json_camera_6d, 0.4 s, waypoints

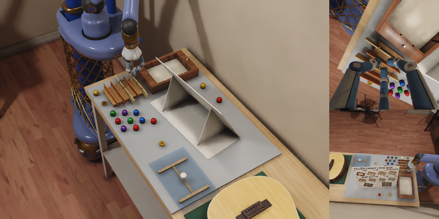R -152 -191 1986, 0 67 74, 61 58 -53, 17, tips 0 -17 147, 14 8 146, -14 8 146. Base. Camera 1441, 0 -68 -73
{"arm": {"position": [-0.152, -0.191, 1.986], "rotation": [0.790, -0.455, 0.411, 0.613, 0.585, -0.531], "gripper": 0.017, "thumb": [0.000, -0.017, 0.147], "index": [0.014, 0.008, 0.146], "middle": [-0.014, 0.008, 0.146]}, "base": [0.000, 0.000, 0.000]}

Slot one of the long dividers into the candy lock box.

{"arm": {"position": [-0.133, -0.162, 1.997], "rotation": [0.980, -0.151, 0.132, 0.201, 0.721, -0.663], "gripper": 0.017, "thumb": [0.000, -0.016, 0.147], "index": [0.014, 0.008, 0.147], "middle": [-0.014, 0.008, 0.146]}, "base": [0.000, 0.000, 0.000]}
